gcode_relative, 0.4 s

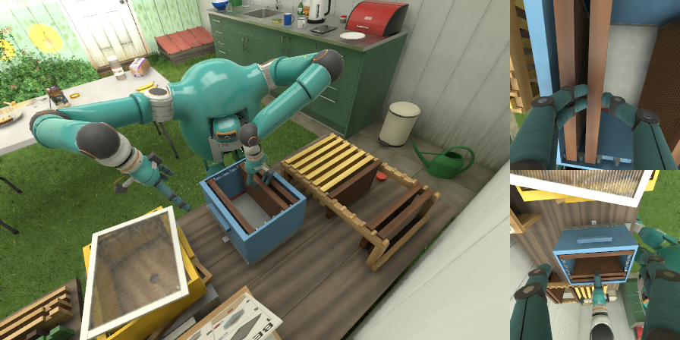R 451 -249 1060, -9 36 -93, -97 -22 1, 126, tips 0 -75 146, 12 74 146, -12 74 146. L 385 30 884, -1 10 -100, 25 -96 -10, 17, tips 0 17 145, 12 -17 146, -12 -17 146. Base. Camera 933 -158 1528, -68 21 -70, 37 93 -8

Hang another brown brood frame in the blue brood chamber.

T2 G91 G1 X-0.6 Y-0.6 Z29.7 A0.0 B0.0 C0.0 S20.2
T2 M100 (thumb) 0.0 2.0 0.4
T2 M100 (index) 0.0 -1.2 0.1
T2 M100 (middle) 0.0 -1.2 0.1
